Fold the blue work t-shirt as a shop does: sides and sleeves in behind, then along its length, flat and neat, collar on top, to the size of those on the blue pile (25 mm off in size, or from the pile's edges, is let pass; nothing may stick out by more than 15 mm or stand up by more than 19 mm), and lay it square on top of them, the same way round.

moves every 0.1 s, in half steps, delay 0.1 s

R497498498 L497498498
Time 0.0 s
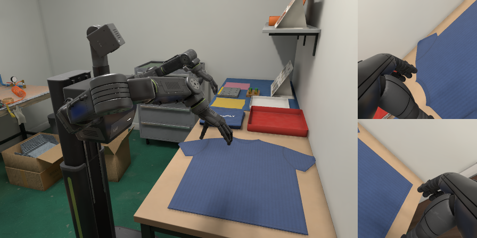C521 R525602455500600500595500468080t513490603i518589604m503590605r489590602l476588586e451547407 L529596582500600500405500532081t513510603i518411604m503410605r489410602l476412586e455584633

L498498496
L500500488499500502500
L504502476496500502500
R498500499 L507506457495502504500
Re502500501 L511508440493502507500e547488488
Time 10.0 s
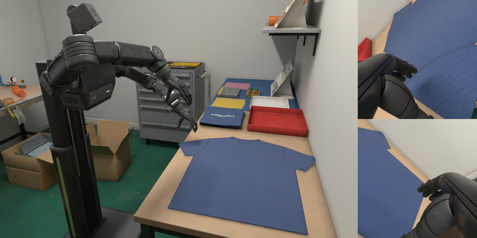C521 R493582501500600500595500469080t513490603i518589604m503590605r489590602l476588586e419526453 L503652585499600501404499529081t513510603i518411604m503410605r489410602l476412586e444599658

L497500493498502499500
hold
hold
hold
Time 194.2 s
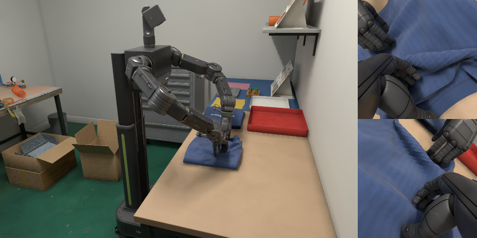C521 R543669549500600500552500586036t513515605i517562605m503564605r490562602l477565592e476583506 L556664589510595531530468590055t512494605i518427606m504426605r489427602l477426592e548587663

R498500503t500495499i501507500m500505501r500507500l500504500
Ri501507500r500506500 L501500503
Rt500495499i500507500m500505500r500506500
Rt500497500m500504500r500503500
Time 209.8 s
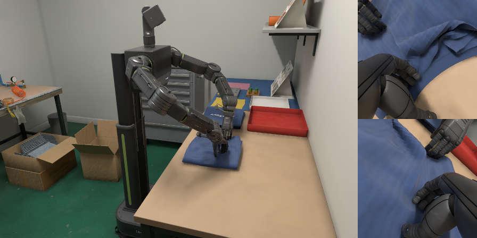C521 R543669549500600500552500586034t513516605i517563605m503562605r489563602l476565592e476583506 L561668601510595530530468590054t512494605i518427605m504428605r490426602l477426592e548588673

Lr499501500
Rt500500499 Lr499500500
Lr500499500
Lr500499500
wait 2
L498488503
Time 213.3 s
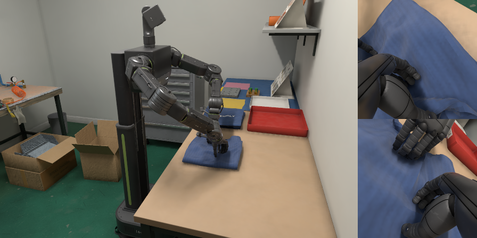C521 R543669549500600500552500586034t513516605i517563605m503563605r490563602l476565592e476583506 L538665587510595530530468590055t512494605i518427605m504427605r489426602l477426592e547589662

Ri501500500 L509502534
L510502535
L509502537
Rm500500501 L509502537
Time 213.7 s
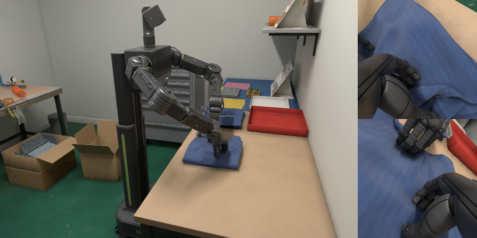C521 R543669549500600500552500586034t513516605i518563605m503563605r490563602l476565592e476583506 L540666592510595530530468590055t512494605i518427605m504427605r489426602l477426592e548588667

Rr500500501 L509502537
Rt500500499 L511504538
L511504538
L511504538e503488528
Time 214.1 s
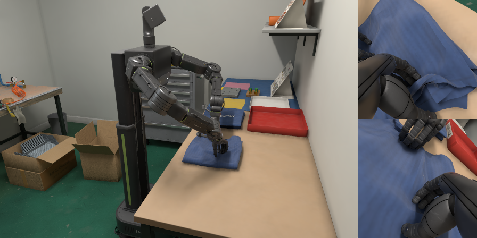C521 R543669549500600500552500586034t513516604i518563605m503562605r490563602l476565592e476583506 L541666598510595530530468590055t512494605i518427605m504427605r489426602l477426592e548588672

L509502537e501490527
L509502537
L510502535
Rm501500500 L509502534m499500500
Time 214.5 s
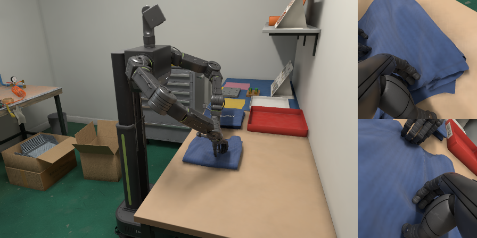C521 R543669549500600500552500586034t513516604i518563605m503562605r490563603l476565592e476583506 L543667604510595530530468590055t512494605i518427605m504426605r489425602l477426592e548587677

Rr500500499 L508500532
Rt500500501 L506500530
Ri499500500m500501501 L506500528
L505500525i500501501
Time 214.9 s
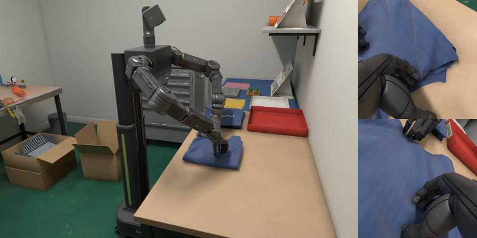C521 R543669549500600500552500586034t513516604i518563605m504562605r490563602l476565592e476583506 L545667609510595530530468590056t512494605i518425605m503426605r489425602l477426592e548586682

L505500522
hold
Rr500501501
hold
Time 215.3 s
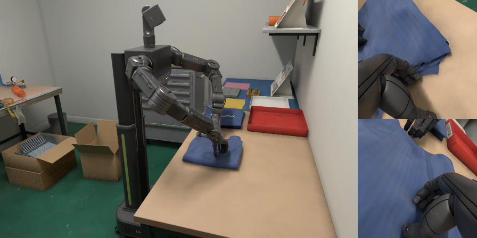C521 R543669549500600500552500586034t513516605i517562605m504562605r490563602l476565592e476583506 L545667612510595530530468590055t512494605i518427606m503426605r489425602l477426592e547585685

hold
Ri501501501
hold
Rm500501500
hold
R496496502t500498499i500502499m499502500r499501500l500501500 L501492503t500501500i500497500r500501500
R498480503 L504480505497500501500t500495500i500501500m500502500
R498464503t500497500i500503500m500503501r500502500l500502500 L508470505493500503500t500499500i500499500r500502500l500501500
R499452504499502502500t500498500 L512464508491500503500i500502500
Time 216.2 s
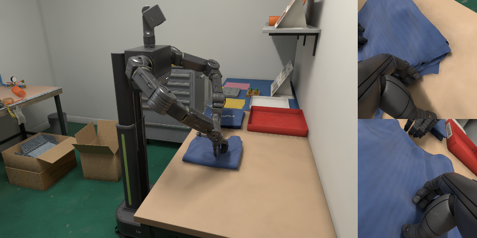C521 R543669549500600500552500586036t513515604i518564605m503564605r489564602l476566592e476582506 L546666612510595530530468590055t512494605i518425606m503427605r489426602l477426592e547585686

R500450507499504502500m500502500 L512462508489500502500t500500499m500501500r500502500
R501452510500506500500m500500499r500501500 L513462509489500502500
R501454510500506500500l500501500 L513462509491500503500t500499500i500502499m500502500r500502500l500498499
R502458508500506500500 L514464507491500503500t500499500
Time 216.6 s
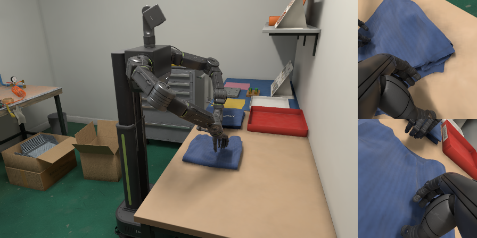C521 R543661550500600500553501585040t512513604i518566606m503566605r489565602l476567592e476577504 L548660613508596525531474591052t513492604i518427606m503428605r489428602l477430593e547582690

R502460508500506500500e505470496 L514466507491500503500i500503500r500502500l499499499
R500464512500508500500 L517468507492498502500t500494500i500501500m500501500l499498499e500482519
R501464513500510500500 L517468507492500502500t500499500i500502500m500501500l499496499
R502464516500514500500 L517468507492500502500t500496500i500502500m500502500l499498498
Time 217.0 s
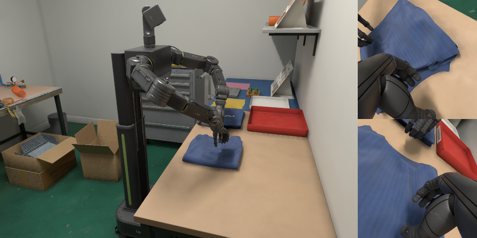C521 R543655551500600500556500583039t512513604i518566606m503565605r489566602l476568592e475572503 L551655614507598520531479593048t513491604i518430605m503430605r489430602l478431593e547580694

R502466516500516500500 L518470505491500503500t500501500r500501500l499499499
R502466518500518500500 L521470504491498503500
R502468518500520500500 L523472505492498504500t500501500i500501500r500502500
R502468523500522500500 L523470505493498503500
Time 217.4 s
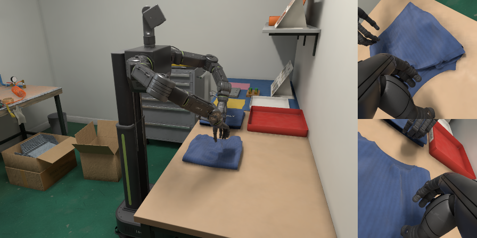C521 R544649553500600500563501578039t512513604i518566606m503565605r489566602l476568592e476567502 L554650614505599515531484594045t513489604i518432605m503432605r489431602l477430592e546578697

R502470523500524500500e506478502 L522472503492498502500t500499500i500501500m500501500l500501499e498496506
R501472524500528500500e500494500 L522472503492498502500e498490511
R501474524500530500500e495508497 L524474504492496502500t500497500i500501500r500501500e497496508
R501474527500532500500 L525474502492496502500t500499500e498494506
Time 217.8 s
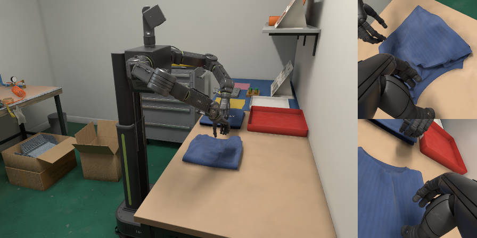C521 R545644557499600499573501569039t512513604i518566606m503565605r489566602l476568592e477563503 L558645615503599510530489595044t513489604i518432605m503433605r489432602l477431592e546577699

R503476528500534500500 L525474502493496503500t500498500i500502500m500501500l500501500
R504476531500536500500 L528474501492496502500t500501500i500501500
R504478531501540498500 L529476503493496503500t500500501r500501500
R504480531501540498500 L531478501492496502500t500500501
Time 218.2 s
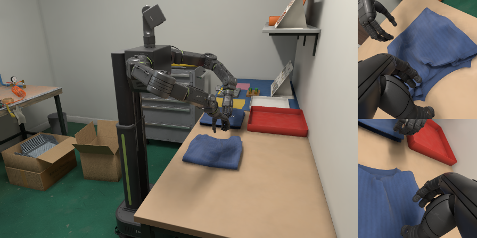C521 R545641561499600499584501554039t512513604i518566606m503565605r489566602l476568592e476565502 L562641615502600506528493596041t513487604i518434605m503433605r489433602l477432591e545576700

R502482533501542498500 L531478501492496502500t500499500m500501500
R504484534498544499500 L532478499492496502500
R505486529498538499500 L526482500494496501500
hold
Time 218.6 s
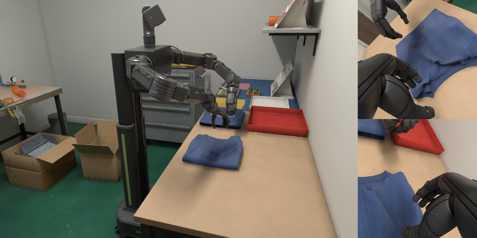C521 R546638566499600500594501533039t512513604i518566606m503565605r489566602l476568592e478569504 L568638615500600502526498597040t513487605i518434605m503434605r489434602l477432591e545576701

R499494509
hold
hold
L498498499
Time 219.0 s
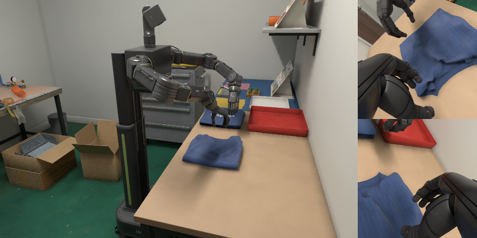C521 R546637568499600499597501523039t512513604i518566606m503565605r489566602l476568592e480570505 L570637615500600501525500597040t513487605i518434605m503434605r489434602l477432591e545576701

hold
hold
R497500501
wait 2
R498500499 B499497500
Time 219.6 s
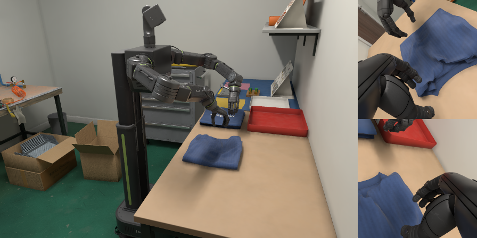C521 R546637568499600499597501523039t512513604i518566606m503565605r489566602l476568592e480570505 L570637615500600501525499597040t513487605i518434605m503434605r489434602l477432591e545576700

R498500499 B495487500
B489472500
B484458500
B481449500
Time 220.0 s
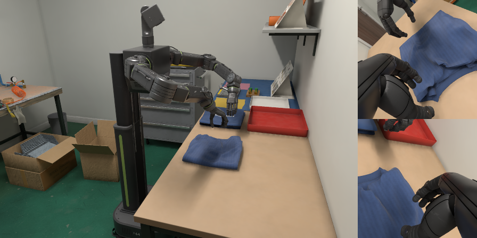C521 R542637563499600499597502523039t512513604i518566606m503565605r489566602l476568592e476570501 L566637610500600500525500597040t513487605i518434605m503434605r489434602l477432591e542575696

B479444500
B479444500
R501500506500500500500 B481449500
B484459500
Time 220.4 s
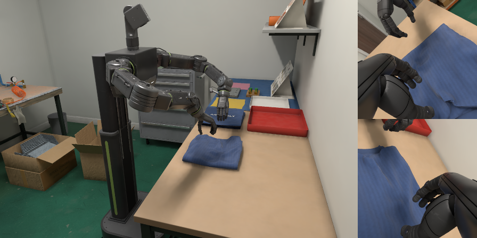C521 R525637542499600500597501523039t512513604i518566606m503565605r489566602l476568592e461570482 L549636589500600501525499597040t513487605i518434605m503434605r489434602l477432591e527575678

B489471500
B494485500
hold
hold
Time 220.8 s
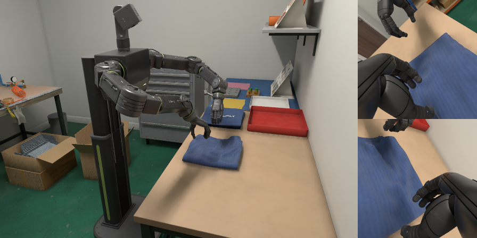C521 R518637533500600500597500523039t512513604i518566606m503565605r489566602l476568592e453571471 L542636580500600501525499597040t513487605i518434605m503434605r489434602l477432591e518576667

hold
hold
hold
hold
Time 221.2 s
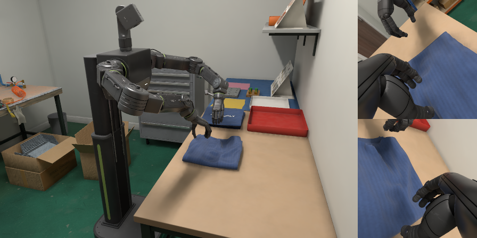C521 R519637535499600499597501523039t512513604i518566606m503565605r489566602l476568592e452571471 L542637581500600500525500597040t513487605i518434605m503434605r489434602l477432591e518576667

hold
hold
R500520514500508500500 L519522496
R501542524501516498500 L538544486498502499500
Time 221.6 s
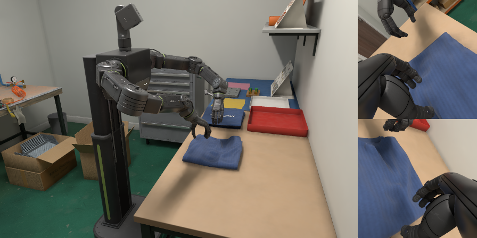C521 R518637534499600500597501523039t512513604i518566606m503565605r489566602l476568592e452571471 L542637581500600501525499597040t513487605i518434605m503434605r489434602l477432591e518576667

R500560533501522498500 L552560479
R501562534501522498500 L555564479
R501560534499522497500 L551562481500500500500
R501558532498520499500 L544560484
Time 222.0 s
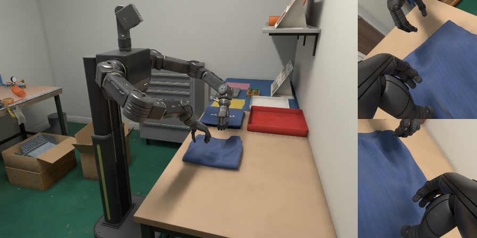C521 R519646539500600500599500512039t512513604i518566606m503565605r489566602l476568592e456578475 L551646578500600500526500597040t513487605i518434605m503434605r489434602l477432591e519581660

R500554526498520499500e525544535 L536556485
R500552522500520500500e521540533 L530552486
R500548519500520500500e516538530 L524550489
R499548516500520500500e512540529 L520548492
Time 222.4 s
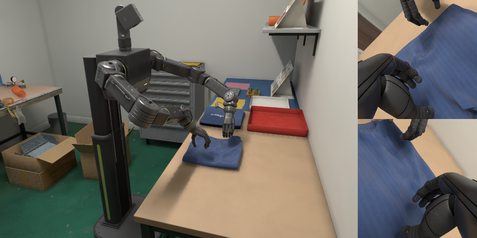C521 R519655544500600500600500500039t512513604i518566606m503565605r489566602l476568592e460586480 L557655575499600500526500597040t513487605i518434605m503434605r489434602l477432591e519587650

R498546513500520500500e510538528 L516546494
R500542512501520498500e510534528 L513542494
R499538509499518497500 L511538495
R499534509498516499500 L508534496
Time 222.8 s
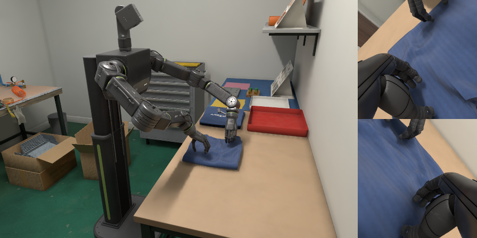C521 R520663546500600500599500489039t512513604i518566606m503565605r489566602l476568592e462592485 L560663574499600500526500597040t513487605i518434605m503434605r489434602l477432591e519591643

R498528506 L504526498
R498522503500506500500 L500520500
R497516501 L498514499
R497512501 L497510501500498500500
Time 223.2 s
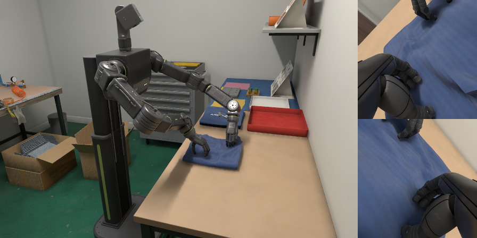C521 R520668547500600499599500483039t512513604i518566606m503565605r489566602l476568592e462596488 L561668574500600500526500597040t513487605i518434605m503434605r489434602l477432591e517594638

R497510501 L497508501
hold
hold
hold
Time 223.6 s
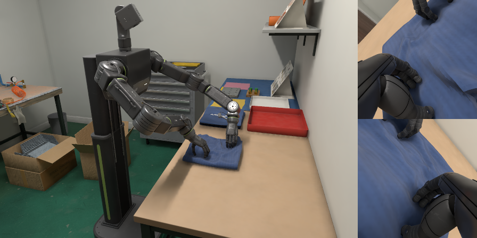C521 R520669547500600500598500483039t512514604i518566606m503565605r489566602l476568592e462597489 L561669574500600500525500597040t513487605i518434605m503435605r489434602l477432591e517595637

Rt500499501 Lt500501500
Rm500500501 L497500501
Li500501500
Ri500500499
Lm501499500
Rt501498500
hold
Rm501501500 Lm500499500
hold
Ri500500501
hold
Rt500499500
Rt500499499m499500499 Lm499499500
Li500500499
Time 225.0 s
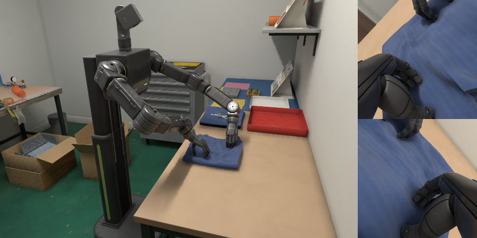C521 R520669547500600500598500483040t513513604i518565606m504566605r489566602l476568592e462597489 L561669574500600500525500597040t513487605i518435605m503434605r489434602l477432591e517595637

hold
R500502500 L497502501
hold
R498502499500496500500m500500501 L495502504500496500500i500500501
R499502497500494500500 L493502507500494500500m500499501
R501502496500492500500t500499501 L491502511500492500500
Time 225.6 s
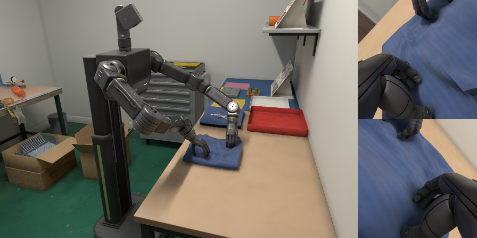C521 R520669547500600500599500483040t513513604i518565606m503566605r489566602l476568592e462597489 L561669574500600500525500597040t512487605i518434605m503434605r489434602l477432591e517595637

R501502496500490500500i500501500 L491502513501490498500
R502502494500488500500 L488500514501488498500
R502502494500486500500 L487500516500486500500
R503500492500486500500t499500500 L486502517500484500500m501501500e500492536
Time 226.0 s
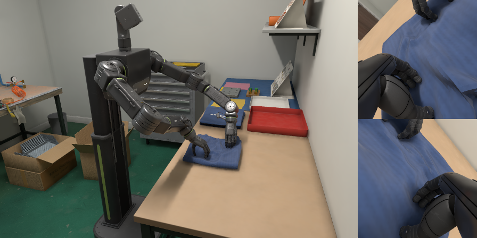C521 R520669546500600500599500488040t513512605i518565605m503565605r489566602l476568592e461596488 L560670575500600500519500598040t512487605i518434605m503433605r489434602l477432591e517595642

R503500492500484500500m500501500 L485502519500484500500
R504502493500484500500 L483502518500484500500
R505502492500482500500t498501500 L482502520500482500500t501501500
R505502492500482500500 L481502521500482500500
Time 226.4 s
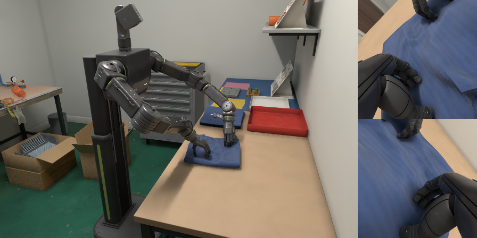C521 R521669545500600500600500497040t513512605i518565605m503565605r489566602l476568592e461595486 L558670578500600500511500599040t512487605i518434606m504434605r489434602l477432591e517594649

R505500492500480500500 L479500522502480501500m500501500
R507500493500480500500i500502500m501502501 L479500522502480501500
R509500494500478500500 L476502522502480501500
R509500494500478500500 L476502522500478500500
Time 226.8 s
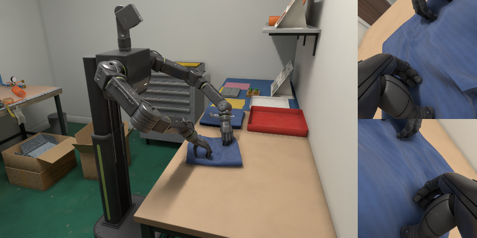C521 R522669544500600500600500507040t513513605i518566605m503566605r489566602l476568592e461593485 L555670581500600500500500600041t513487604i518434606m503434605r489434602l477432591e516592655

R509502494500478500500m500501500e511480498 L476502522500478500500m500502500
R511502495500478500500 L476502522500478500500
R511502498500476500500i500500499 L473500523500478500500e500476529
R511502498500476500500m499501500 L471502522502476501500
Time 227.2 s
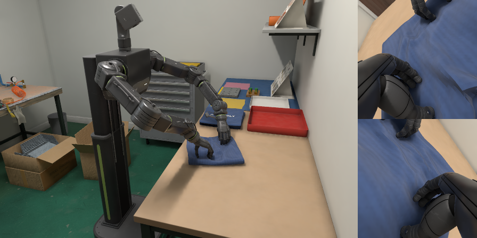C521 R523669543500600500598500520041t512513605i518567605m504566605r489566602l476568592e462590484 L552670584501600500488500599040t513487604i518434606m503434605r489434602l477432591e515590661

R511500498500476500500 L471502522500476500500i500501499
R513500499500474500500i500500501m499501500 L470500521499474502500
R513500499500476500500t499501499 L470500521499476502500
R510500499500482500500i500499501 L477500513
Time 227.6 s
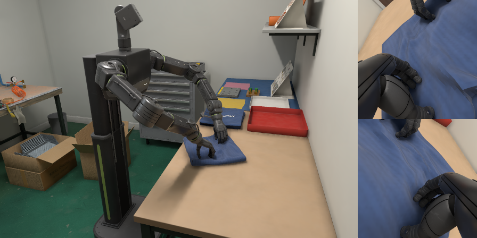C521 R525669543500600500595500533041t512513605i518566605m503566605r489566602l476568592e464586484 L548670587501600500475500597040t513487604i518435605m503435605r489434602l477432591e515586666

R506500499 Li500500501
Rt500501500 L493502503500496500500t499500500
hold
hold
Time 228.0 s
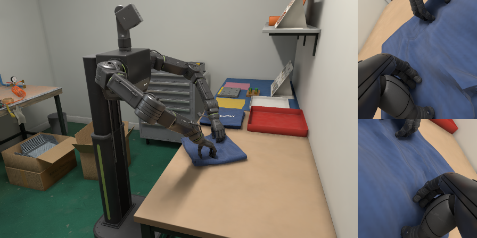C521 R527669543500600500592500540040t512513604i517565606m503566605r489566602l476568592e466584485 L545670589500600500468500595040t513487604i518435605m503435605r489434602l477432591e514586669

Li501500500
hold
R502500501498496499500 L492502504502496501500
R506500502498488499500 L482502510502488501500
R511500502500480500500m501500500 L473502516502480501500m500500501
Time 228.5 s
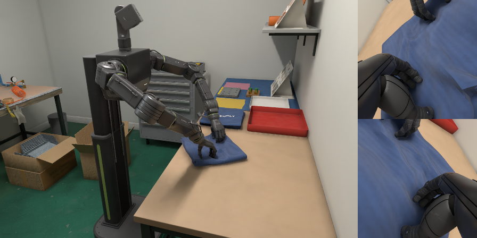C521 R527669543500600500592500540040t512513604i517565606m503566605r489566602l476568592e466584485 L545670589500600500467500594040t512487604i518435606m503435605r489434602l477432591e514586669

R512502503500476500500 L469502518500476500500t501500500
R514502504500474500500t500501501 L468500520500474500500i499500500
R514502507500474500500 L466502519500474500500m500501500
R514500507500474500500 L467502517500474500500
